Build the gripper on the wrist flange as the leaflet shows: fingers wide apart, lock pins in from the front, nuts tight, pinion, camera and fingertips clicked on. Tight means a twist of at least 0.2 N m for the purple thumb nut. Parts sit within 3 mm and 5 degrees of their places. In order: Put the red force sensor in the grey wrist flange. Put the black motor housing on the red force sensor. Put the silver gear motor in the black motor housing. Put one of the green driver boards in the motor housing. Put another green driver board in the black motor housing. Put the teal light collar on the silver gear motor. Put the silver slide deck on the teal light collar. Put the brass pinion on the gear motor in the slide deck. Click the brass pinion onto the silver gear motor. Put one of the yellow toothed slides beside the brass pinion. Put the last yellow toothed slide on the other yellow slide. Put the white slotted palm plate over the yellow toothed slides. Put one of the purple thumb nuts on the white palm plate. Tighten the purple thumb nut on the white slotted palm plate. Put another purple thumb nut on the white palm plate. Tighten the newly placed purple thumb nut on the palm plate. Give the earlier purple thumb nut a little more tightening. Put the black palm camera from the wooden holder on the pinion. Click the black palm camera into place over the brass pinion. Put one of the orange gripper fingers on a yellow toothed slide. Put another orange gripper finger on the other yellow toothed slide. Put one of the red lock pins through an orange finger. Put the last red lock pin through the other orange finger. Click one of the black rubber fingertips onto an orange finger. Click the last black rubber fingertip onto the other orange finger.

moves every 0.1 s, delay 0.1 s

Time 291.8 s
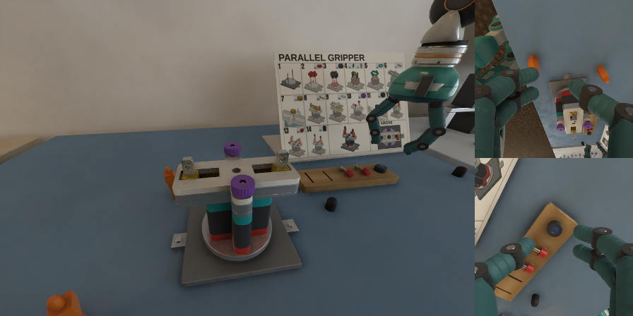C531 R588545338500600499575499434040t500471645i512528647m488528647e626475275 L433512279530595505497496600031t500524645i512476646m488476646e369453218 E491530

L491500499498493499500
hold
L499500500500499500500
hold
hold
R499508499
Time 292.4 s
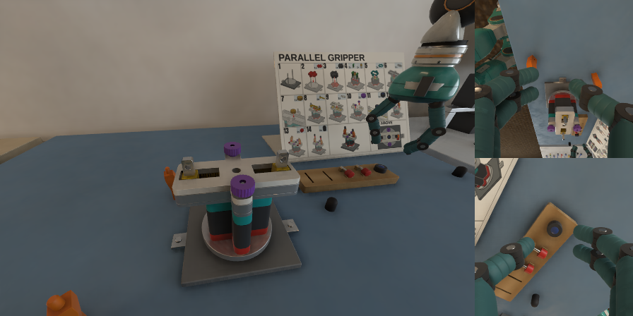C531 R588545338500600499575499433040t500471645i512528647m488528647e626475275 L431511278531595505491497600031t500524645i512476646m488476646e369453215 E491530

R497516497
R497521497
R497522497
R498521498
R499517499
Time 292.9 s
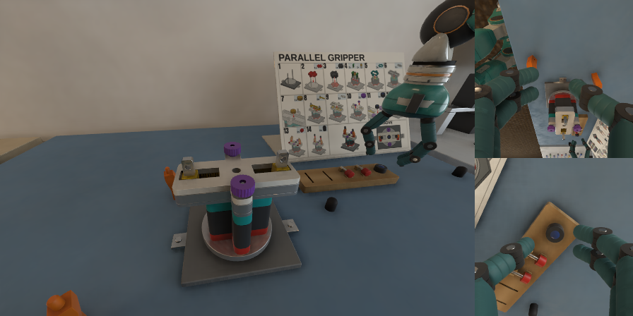C531 R587554337500600498575499434040t500471645i512528647m488528647e625480275 L431511278531595505491497600031t500524645i512476646m488476646e369453216 E491530

R499512500501500500500
R500509500
hold
R500501500
Rt500503500i500496500m500496500
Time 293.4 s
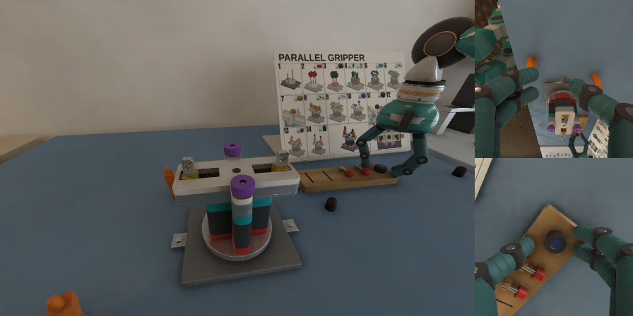C531 R586559337500600499575499434040t500471645i512528647m488528646e625481275 L431511278531595505491497600031t500524645i512476646m488476646e369453216 E491530

Rt500504500i500495500m500495500
hold
Rt500504500i500495500m500495500
Rt500504500i500495500m500495500
Ri500495500m500495500
Rt500504500i500495500m500495500
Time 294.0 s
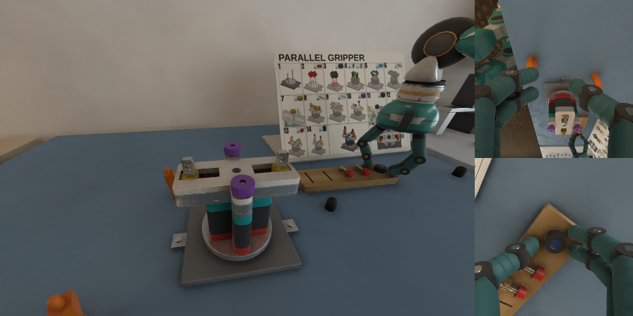C531 R586559337500600499575499434027t500477645i512521647m488522646e625481275 L431512278531595505491497600031t500524645i512476646m488476646e369453216 E491530

Rt500504500i500495500m500495500
Ri500495500m500495500
Rt500504500i500495500m500495500
Ri500495500m500495500
Rt500499500i500498500m500499500
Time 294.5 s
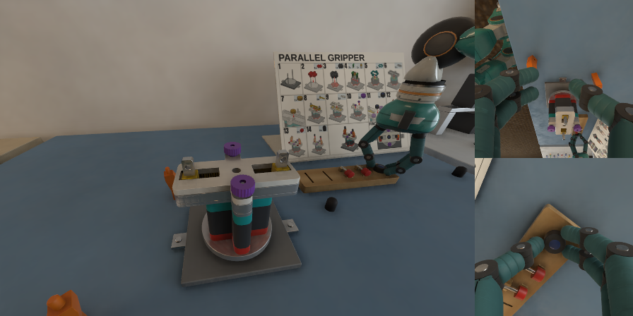C531 R586559337500600499575499434017t500481645i512515647m488516647e625481275 L431511278531595505491497600031t500524645i512476646m488476646e369453216 E491530

Rt500502499i500498499m500498499
Rt500506498i500496498m500496498
hold
Rt500506498i500496498
Rm500496499
R500499500i500495499
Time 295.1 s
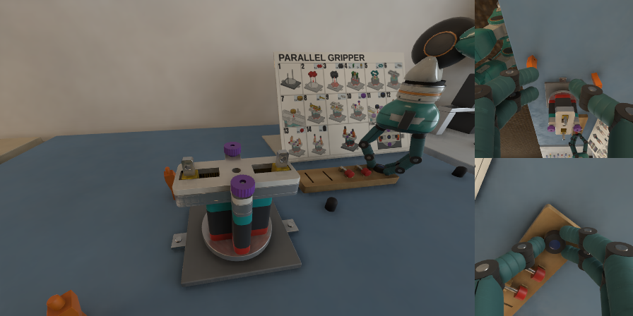C531 R586559337500600499575499434015t500482645i512514646m488515646e625481275 L431511278531595505491497600031t500524645i512476646m488476646e369453216 E491530

R500496500
R500492500
R500489500
R500486500
R500484500
